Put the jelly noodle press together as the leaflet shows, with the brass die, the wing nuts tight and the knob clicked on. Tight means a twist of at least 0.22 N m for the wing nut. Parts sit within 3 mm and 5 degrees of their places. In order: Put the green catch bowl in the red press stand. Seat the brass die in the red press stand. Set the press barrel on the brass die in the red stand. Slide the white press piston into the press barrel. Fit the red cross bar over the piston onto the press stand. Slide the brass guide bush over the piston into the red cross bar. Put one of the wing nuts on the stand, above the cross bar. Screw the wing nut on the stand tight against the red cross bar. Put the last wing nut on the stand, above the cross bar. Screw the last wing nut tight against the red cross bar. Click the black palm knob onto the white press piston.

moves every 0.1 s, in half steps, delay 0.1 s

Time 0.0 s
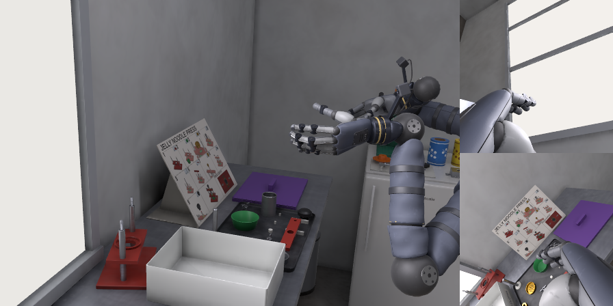C518 R592579592422538451461530587096t515488623i521606624m504606625r487607622l472604602e659584663 L542561508415484550553471580096t515512623i521394624m504394625r487393622l472396602e599635472

hold
R500496500 L500496500
R500484500e500484500 L500484500e500484500
R500468500e500466500 L500468500e502468501
R502454501e500456500 L503454499e500456500
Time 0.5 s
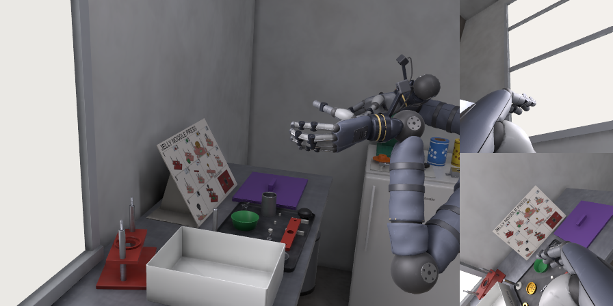C518 R592577592422539451461530587096t515488623i521606624m504606625r487607622l472604602e659582663 L541558508415484550552471580096t515512623i521394624m504394625r487393622l472396602e599633472

R503446499e498452499 L503446499e494446498
R502448501e498454499 L502448501e494448498
R500454500e500456500 L500454500e498454499
R500458500e500458500 L500458500e500458500
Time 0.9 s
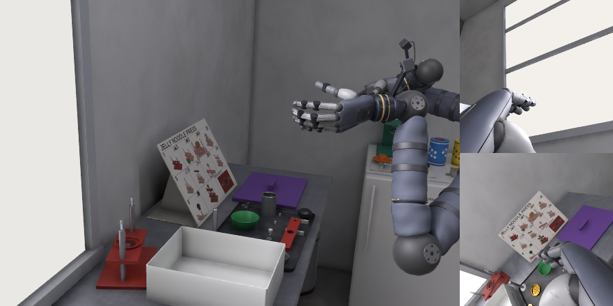C518 R592565592422539451461530587096t515488623i521606624m504606625r487607622l472604602e659572663 L542547507415484550552471580096t515512623i521394624m504394625r487393622l472396602e598622472

R500462500e500460500 L500462500e502462501
R500462500e500462500 L500462500e502462501
R500462500e500460500 L502460501e500460500
R500466500e502464501 L502466501e503466502
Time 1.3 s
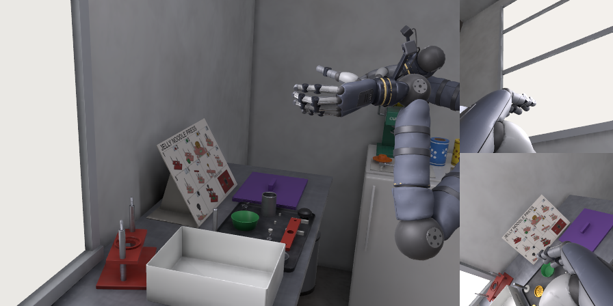C518 R592557592422539451461530587096t515488623i521606624m504606625r487607622l472604602e659563663 L542538507415484550552471580096t515512623i521394624m504394625r487393622l472396602e598613472

R502480501e501474503 L500480500e508480503
hold
hold
hold
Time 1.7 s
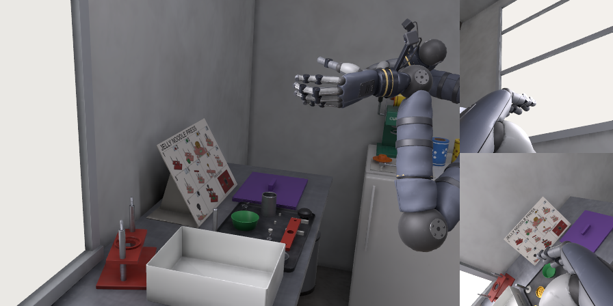C518 R592553592422539452461530587096t515488623i521606624m504606625r487607622l472604602e659558663 L542535507415484550553471580096t515512623i521394624m504394625r487393622l472396602e599609472

L500498500
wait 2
Li501500500r500507501l500501500
R500498500 Li502500500m501500500r500533498l502518507
Lm502500500r502561474l505549500
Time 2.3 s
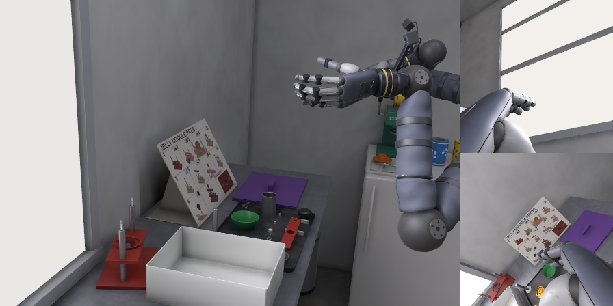C518 R592553592422539451461530587096t515488623i521606624m504606625r487607622l472604602e659558663 L542535507415484550553471580096t515512623i521394624m504394625r487394622l472396602e599609472

Li502500500r502555453l507563475
Lr504531452l505544455
Lr502506471l503516461
Lr500501488l501501481
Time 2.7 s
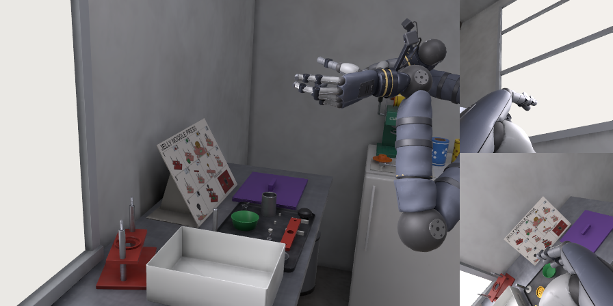C518 R592553592422539451461530587096t515488623i521606624m504606625r487607622l472604602e659558663 L542535507415484550552471580096t515512623i524395624m506394625r490459579l478461582e599609472

Lr500500494l501500493
Ll501500495 B500500502
Ll500499497 B500500509
B500500520
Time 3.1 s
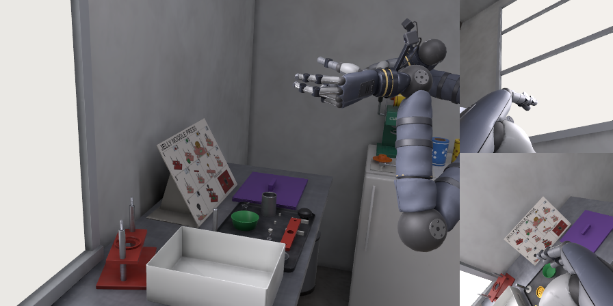C518 R592553592422539451461530587096t515488623i521606624m504606625r487607622l472604602e659558663 L542535507415484550552471580096t515512623i524395624m506394625r490460566l479461561e599609472

R499500497 B500500531
L501500496 B500500541
B500500551
L501500496 B500500559
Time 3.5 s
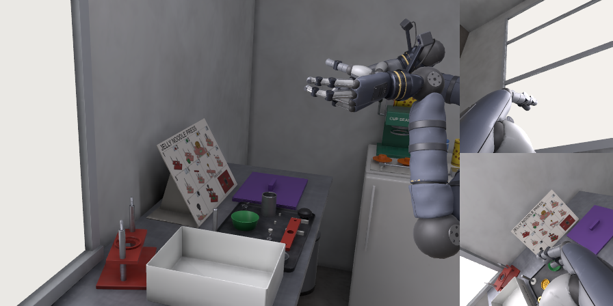C518 R589553583426538445453530583096t515488623i521606624m504606625r487607622l472604602e650558659 L546535494411484542545471584096t515512623i524395624m506394625r490460566l478461560e606609463

B500500565
R501498498 B500500570
L503500499 B500500574
B500500577
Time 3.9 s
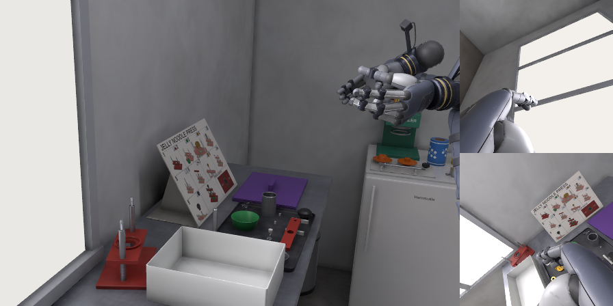C518 R585553560438539431438530573096t515488623i521606624m504606625r487607622l472604602e629558647 L560535464404484524528471592096t515512623i524395624m506394625r490460566l478461560e625609446

R501500498 B500500579
B500500578
L503498499 B500500576
L502498501 B500500572
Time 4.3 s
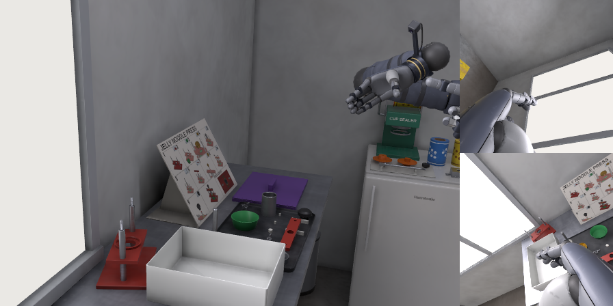C518 R586553531456539419423530556096t515488623i521606624m504606625r487607622l472604602e609558626 L585535433401484501506471596096t515512623i524395624m506394625r490460566l478461560e652609431

B500500567
B500500561
B500500553
B500500544
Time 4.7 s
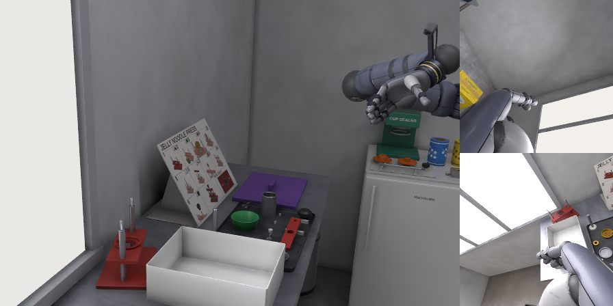C518 R593553507474539412413530539096t515488623i521606624m504606625r487607622l472604602e595558605 L612535411403484481486471595096t515512623i524395624m506394625r490460566l478461560e678609423

R499500504 L498498503 B500500534
B500500524
L498500503 B500500513
R497500505 L495500504 B503500504
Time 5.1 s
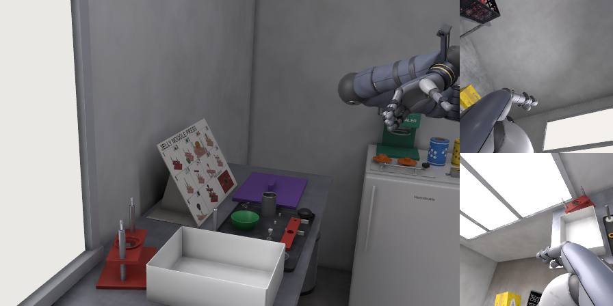C518 R598553496484539409409530529096t515488623i521606624m504606625r487607622l472604602e590558593 L628535402406484470475471593096t515512623i524395624m506394625r490460566l478461560e692609421

R498500503 B513500500
B528500499
B542500500
R482506495 B551500500
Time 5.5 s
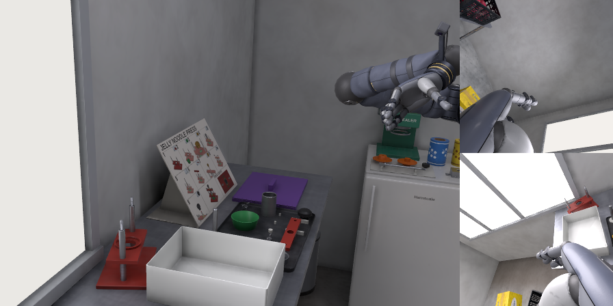C518 R595552495484538409409529528096t515488623i521606624m504606625r487607622l472604602e584558591 L625534401406483469475471592096t515512623i524395624m506394625r490460566l478461560e687608419

B555500500
B555500500
B549500501
B539500501
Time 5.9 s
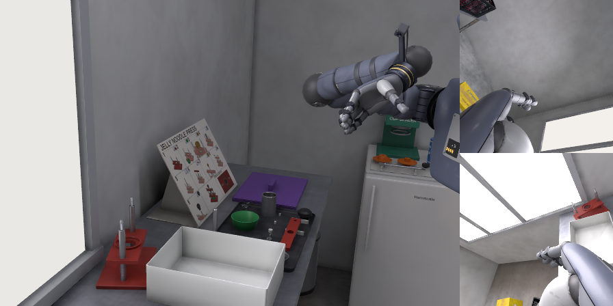C518 R569554488485539409409530528096t515488623i521606624m504606625r487607622l472604602e561558585 L599535394406485469474471592096t515512623i524395624m506394625r490460566l478461560e665608414

B526500500
B511500499
B501500489
B498500471
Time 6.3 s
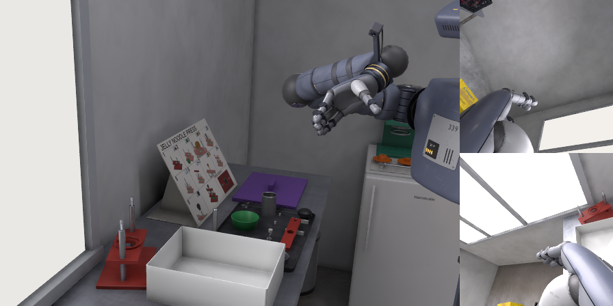C518 R557554485485539409409531528096t515488623i521606624m504606625r487607622l472604602e549558582 L587535391406485469474471592096t515512623i524395624m506394625r490460566l478461560e653608410

L507496507 B499500454
R494500508 B500500447
L485502504 B501500450
B501500462
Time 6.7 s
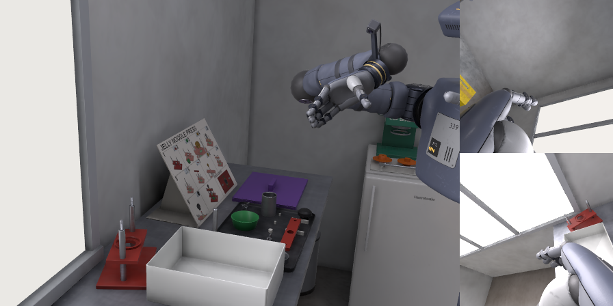C518 R554553498474538411413530539096t515488623i521606624m504606625r487607622l472604602e556558596 L573535401403484481486471595096t515512623i524395624m506394625r490460566l478461560e638608413

R503500495 L505498496 B500500482
B499500496
R510498492 L513500492 B500500500
B500500498
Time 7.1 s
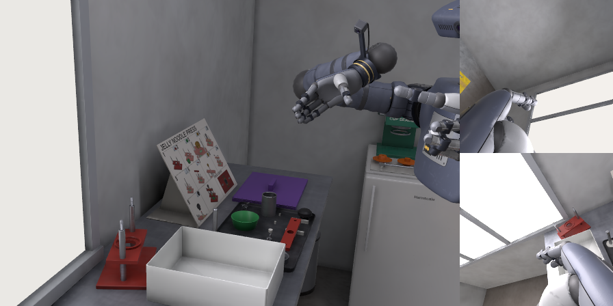C518 R550553506468538413416530545096t515488623i521606624m504606625r487607622l472604602e560558603 L562534409402484487492471595096t515512623i524395624m506394625r490460566l478461560e629608415

B500500496
B500500493
B500500492
B500500491
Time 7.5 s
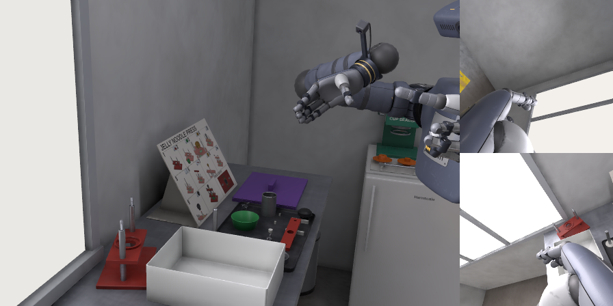C518 R549553507467539414416530546096t515488623i521606624m504606625r487607622l472604602e560558604 L560535409402484489494471596096t515512623i524395624m506394625r490460566l478461560e628609415

B500500489
B500500488
B500500487
B500500486
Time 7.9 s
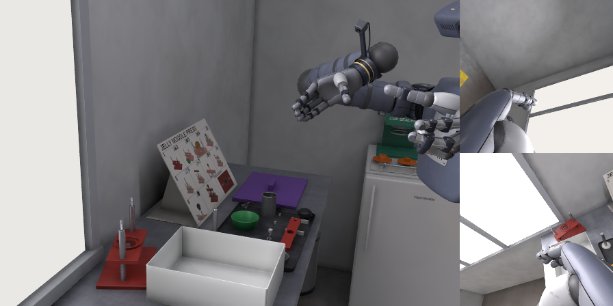C518 R549553510464539415418530548096t515488623i521606624m504606625r487607622l472604602e562558607 L557535412402484492497471596096t515512623i524395624m506394625r490460566l478461560e624609416

B500500485
B500500485
B500500484
B500500483
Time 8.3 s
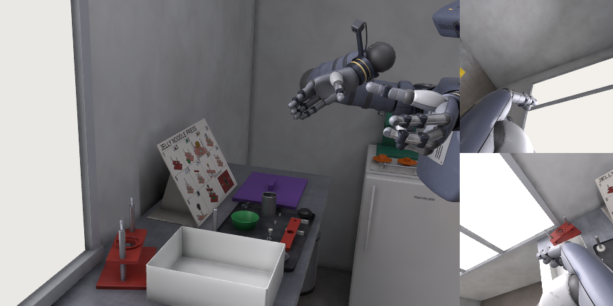C518 R548553516460538417420530552096t515488623i521606624m504606625r487607622l472604602e566558612 L551535417401484496501471596096t515512623i524395624m506394625r490460566l478461560e618609418

B500500483
B500500483
B500500483
B500500482
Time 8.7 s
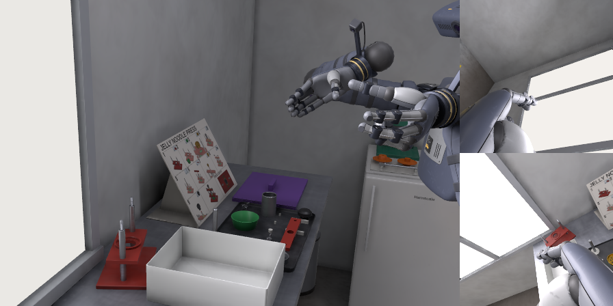C518 R546553522456539419423530556096t515488623i521606624m504606625r487607622l472604602e569558617 L545535423401484501506471596096t515512623i524395624m506394625r490460566l478461560e612609421

B500500482
B500500483
B500500484
B500500484
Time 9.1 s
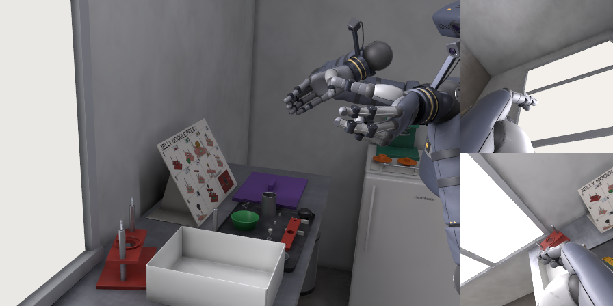C518 R546553528452539421426530560096t515488623i521606624m504606625r487607622l472604602e574558622 L539535430401484507511471595096t515512623i524395624m506394625r490460566l478461560e605609424

B500500484
B500500485
B500500486
B500500487
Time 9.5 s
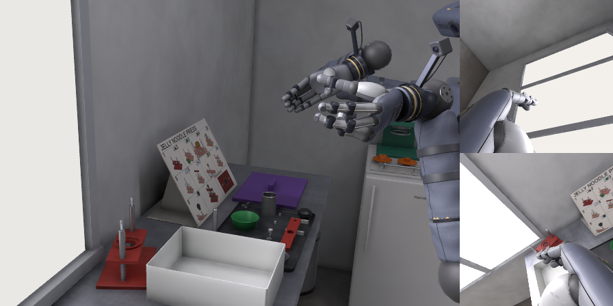C518 R545553534448539424429530564096t515488623i521606624m504606625r487607622l472604602e578558626 L533535436402484511516471594096t515512623i524395624m506394625r490460566l478461560e600609426

B500500488
B500500490
B500500491
B500500492
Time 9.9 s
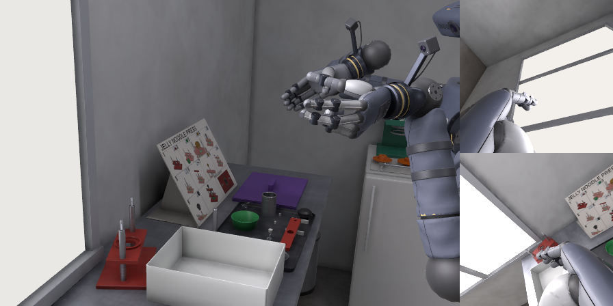C518 R545553538445539426431530566096t515488623i521606624m504606625r487607622l472604602e581558629 L530535441402484515519471594096t515512623i524395624m506394625r490460566l478461560e596609429

B500500493
B500500495
B500500496
hold
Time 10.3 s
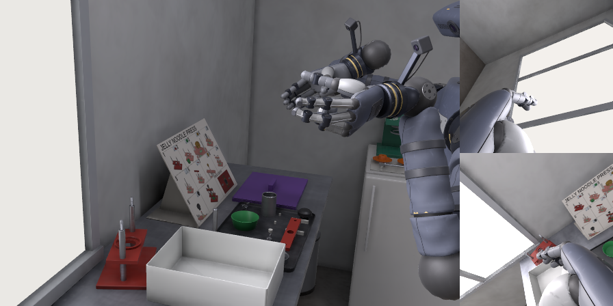C518 R545553541444539427433530568096t515488623i521606624m504606625r487607622l472604602e583558631 L528535443403484517521471593096t515512623i524395624m506394625r490460566l478461560e593609430

hold
hold
hold
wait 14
B498500500
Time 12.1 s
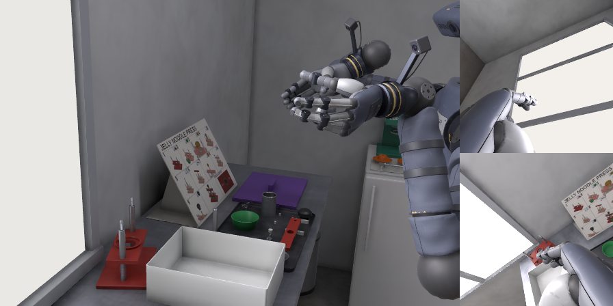C518 R545553541443539427433530568096t515488623i521606624m504606625r487607622l472604602e583558631 L527535444403484517521471593096t515512623i524395624m506394625r490460566l478461560e593609431

B491500500
B483500500
B482500500
B490500499
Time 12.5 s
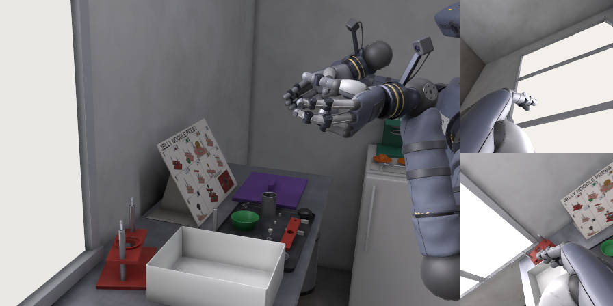C518 R547554540444539427433530568096t515488623i521606624m504606625r487607622l472604602e587558630 L529535443403485517521471593096t515512623i524395624m506394625r490460566l478461560e597609430

B498500494
B502500484
B502500472
R494502505 L493502507 B502500461
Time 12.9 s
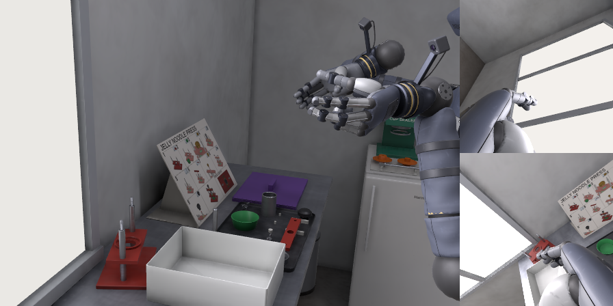C518 R552553541442539428434530569096t515488623i521606624m504606625r487607622l472604602e591558631 L532535444403484519523471593096t515512623i524395624m506394625r490460566l478461560e597609430

R509496504 B502500452
L512494503 B502500445
R505498503 B502500438
B502500431
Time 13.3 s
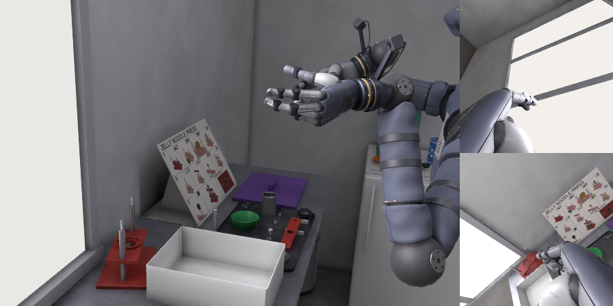C518 R552553559432538437445530578096t515488623i521606624m504606625r487607622l472604602e604558641 L519535466407484533536471589096t515512623i524395624m506394625r490460566l478461560e581609442

B503500426
B504500423
L503496502 B504500422
B503500422
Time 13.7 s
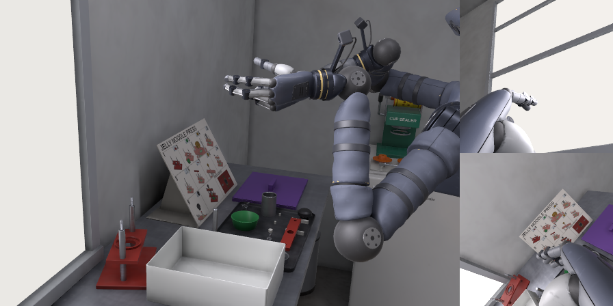C518 R557553585420539453463530588096t515488623i521606624m504606625r487607622l472604602e627558654 L504535501416484552555471579096t515512623i524395624m506394625r490460566l478461560e561609464

B503500423
R501500498 B503500426
B503500430
B502500436
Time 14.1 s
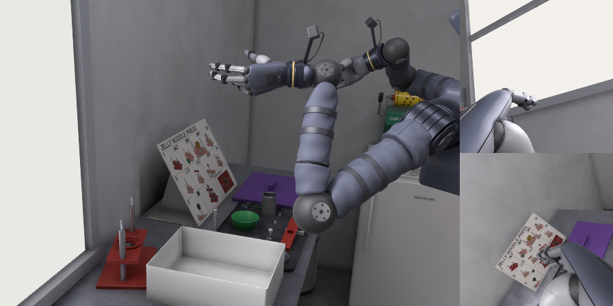C518 R570553610412538473485530594096t515488623i521606624m504606625r487607622l472604602e653558661 L499535541431484570571471564096t515512623i524395624m506394625r490460566l478461560e545608492

B502500443
B502500452
L501500496 B502500461
R498500496 L499500494 B501500471
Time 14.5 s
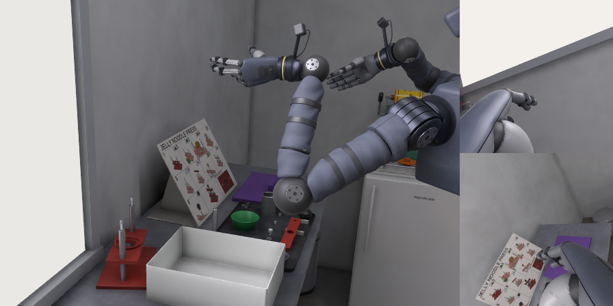C518 R584553626408538489502530595096t515488623i521606624m504606625r487607622l472604602e674558662 L501535572444484581582471550096t515512623i524395624m506394625r490460566l478461560e538608514

B501500482
B501500492
L501500496
R498500499 L499500497
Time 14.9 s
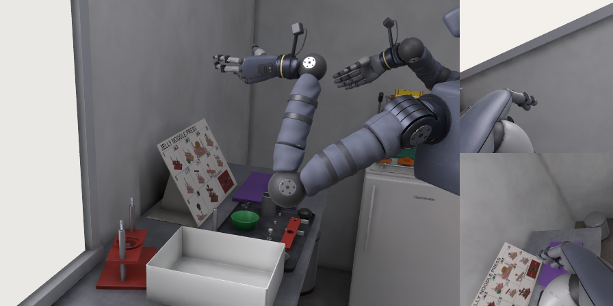C518 R589553632408538495508530595096t515488623i521606624m504606625r487607622l472604602e681558661 L503535582449484585585471545096t515512623i524395624m506394625r490460566l478461560e536609523

hold
hold
hold
L503514514492502502500t500493501i500510501m500507500
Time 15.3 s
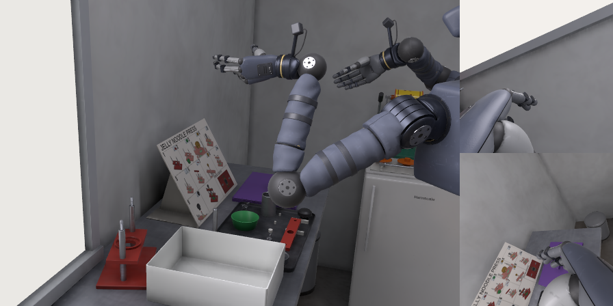C518 R588553631408539495508530595096t515488623i521606624m504606625r487607622l472604602e681558661 L503535581449484585585471545096t515512623i524395624m506394625r490460566l478461560e536609523

L505530528482504502500t500488501i500515501m500512500
L507546539473506501500t500488501i500514500m500512500
L511554548466508501500t500487500i500511500m500512500
L510558553466508501500t500488500i500512500m500512500e496488481
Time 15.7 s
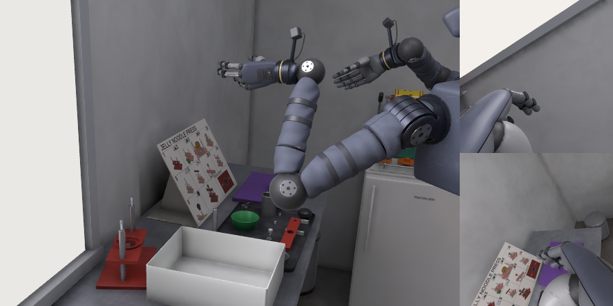C518 R588553631408539495508530595096t515488623i521606624m504606625r487607622l472604602e681558661 L504543588453497588586479546077t515500624i524410625m506406625r490460566l478461560e537609521

L509560554466508501500t500487500i500513500m500512500e494482481
L510560553464508502500t500488500i500512500m500512500e492478487
L510558553463510501500t500489500i500512500m500512500
L512558550463510501500t500490500i500505500m500512500
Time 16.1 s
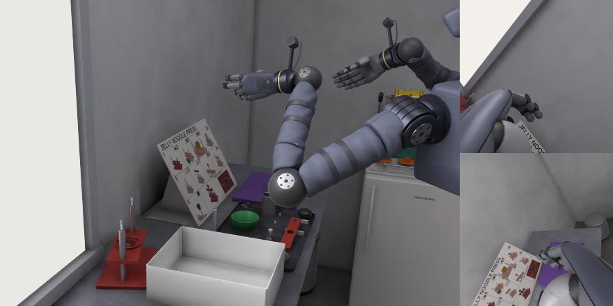C518 R588553631408539495508530595096t515488623i521606624m504606625r487607622l472604602e681558661 L507557600458520588589493544047t515485624i524425625m506421625r490460566l478461560e536606517

L513560545464508502500t500491500i500505500m500507500
L513564541464510502500t500497500i500503500m500505500
L514564536466510504500t500497500m501503500e493488503
L517566528466510504500t500497499i500502499m500503499e496490502
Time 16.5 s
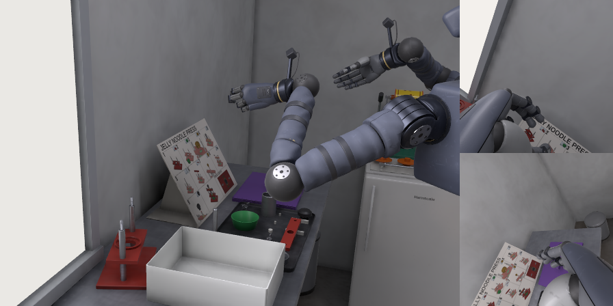C518 R588553631408539495508530595096t515488623i521606624m504606625r487607622l472604602e681558661 L510572609463543582592506538030t515476624i524432625m506431625r490460566l478461560e534603519

L519566522466510504500t501484496i499508498m500508497r500500498l501500498e498496506
L518568520466510504500t500496499i500502499m500502499r500501500l501500500e500500507
L518570520465510505500t501490498i499505499m500505499r500500498l500500498e500504510
L518570520465510505500t499507502i500496501m500496502r500500501l500500501e501506513
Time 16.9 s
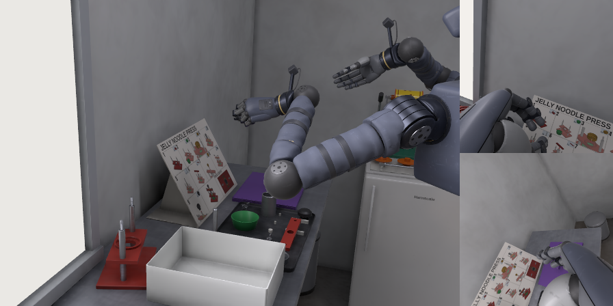C518 R588553631408539495508530595096t515488623i521606624m504606625r487607622l472604602e681558661 L514587614467562571594518528016t515467622i523437624m506436624r490460565l479461559e533602520

L518570517466510504500
L518570512466510504500
L519570508465510505500t500503501
L518568505465510505500
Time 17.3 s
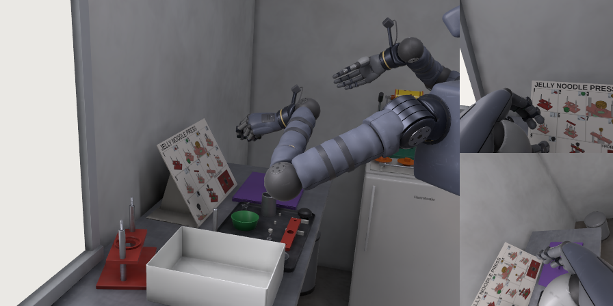C518 R588553631408539495508530595096t515488623i521606624m504606625r487607622l472604602e681558661 L518604617469578555595527515025t515473624i523433625m506433625r490460566l479461560e534604522

L519566501465512505500
L518566495465512505500e502502501
L518566488467512506500e501500498
L516564484467510506500e502504497
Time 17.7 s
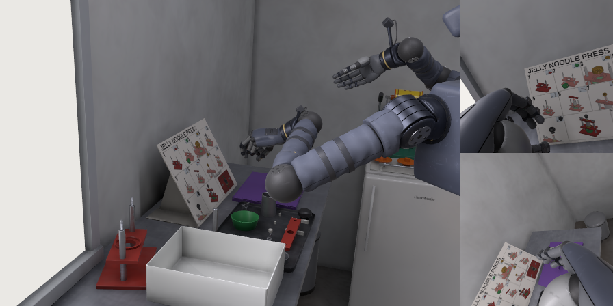C518 R588553631408539495508530595096t515488623i521606624m504606625r487607622l472604602e681558661 L522619616469588535594534498026t515474625i523433625m506433625r490460566l479461560e534606524

L517566482467510506500e504508498
L517566482467512506500
L517566482465512505500
L517566482465512505500
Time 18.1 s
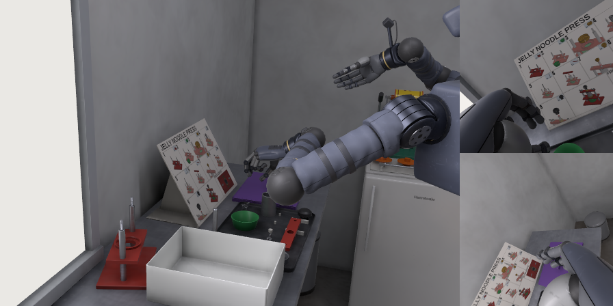C518 R588553631408539495508530595096t515488623i521606624m504606625r487607622l472604602e681558661 L525634611466593515591536481026t515474625i523433625m506433625r490460566l479461560e535607524

L518570484467512506500
L515580486475510505500
L510584490483506503500e512520501
L506568495492502502500
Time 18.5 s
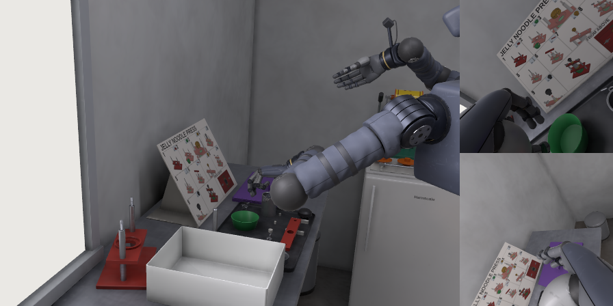C518 R588553631408539495508530595096t515488623i521606624m504606625r487607622l472604602e681558661 L528650607463593497588534467026t515474625i523433625m506433625r490460566l479461560e538611524

L501542498
L500520500
hold
hold
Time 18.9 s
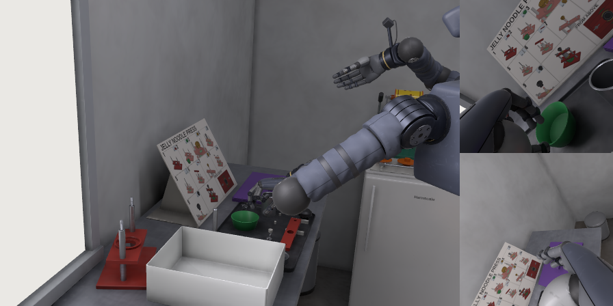C518 R588553631408539495508530595096t515488623i521606624m504606625r487607622l472604602e681558661 L528659606462592495588534466026t515474625i523433625m506433625r490460566l479461560e539614525

L500500500
L500502500
L501516503
L500530507
L500536507
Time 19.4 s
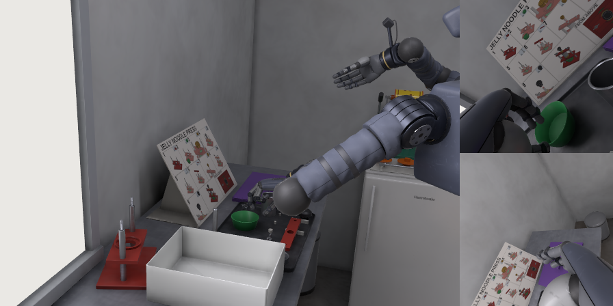C518 R588553631408539495508530595096t515488623i521606624m504606625r487607622l472604602e681558661 L528660606462593495588534466026t515474625i523433625m506433625r490460566l479461560e540615525

L501538503
L500534500
L500524500
L500512500
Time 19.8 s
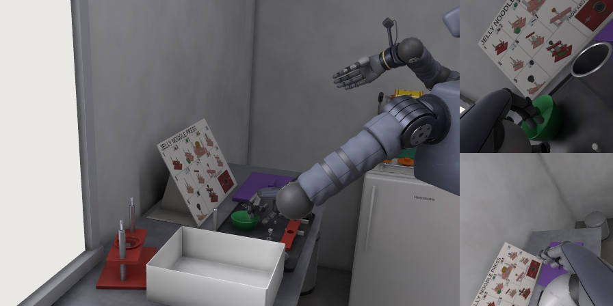C518 R588553631408539495508530595096t515488623i521606624m504606625r487607622l472604602e681558661 L528668607462593495588534466026t515474625i523433625m506433625r490460566l479461560e542618525

hold
hold
Lt500494500i500503500m500504500
Lm500505500
Lt500494500i500504501m500505500
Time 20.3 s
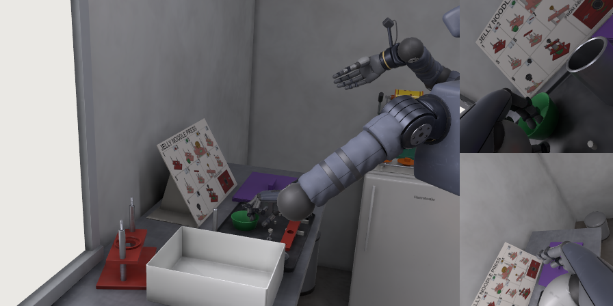C518 R588553631408539495508530595096t515488623i521606624m504606625r487607622l472604602e681558661 L528670608462593495588534466024t515473625i523434625m506433625r490460566l479461560e543619526

Lt500495500i500504501m500505500
Lt500495500i500505500m500505500
Lt500495500i500507500m500505500
Lt500495500i500507500m500505500
